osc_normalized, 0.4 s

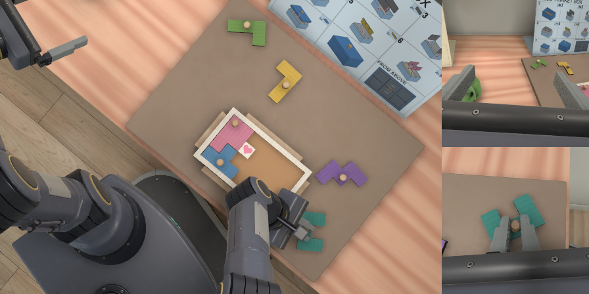R 396 -114 43, 29 -61 -74, -90 -43 0, 14. L 256 484 286, 92 -9 -39, -5 -99 10, 110. Camera 304 83 1384, 4 4 -100, 81 -58 1

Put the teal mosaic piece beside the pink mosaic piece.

[0.001, 0.074, 0.226, 0.007, -0.002, 0.261, 0.84, 0.000, 0.000, 0.000, 0.000, 0.000, 0.000, -1.00]
